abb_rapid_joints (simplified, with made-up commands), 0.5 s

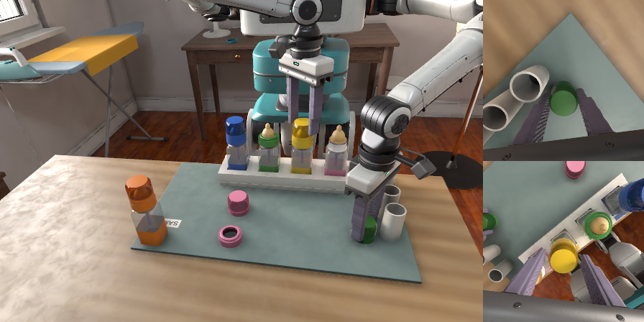R joints 109 8 -103 108 -75 74 -37, 332 27 181, 0 0 -100, -73 -69 0, 63. L joints 92 29 -116 83 -85 65 -71, 513 170 35, 0 0 -100, 84 -55 0, 47. Torso joints 374. Base. Camera 1050 57 558, -80 -21 -56, -21 98 -7
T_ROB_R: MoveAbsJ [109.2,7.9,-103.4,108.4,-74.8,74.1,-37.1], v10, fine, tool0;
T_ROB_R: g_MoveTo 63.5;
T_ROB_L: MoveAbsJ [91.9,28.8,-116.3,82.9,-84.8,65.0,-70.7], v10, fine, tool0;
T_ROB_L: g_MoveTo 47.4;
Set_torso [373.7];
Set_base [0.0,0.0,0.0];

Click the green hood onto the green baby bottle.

T_ROB_R: MoveAbsJ [109.5,13.2,-101.8,103.5,-72.6,79.0,-53.2], v150, fine, tool0;
T_ROB_L: MoveAbsJ [92.0,28.9,-116.3,83.0,-84.8,65.0,-70.7], v10, fine, tool0;
T_ROB_L: g_MoveTo 36.1;
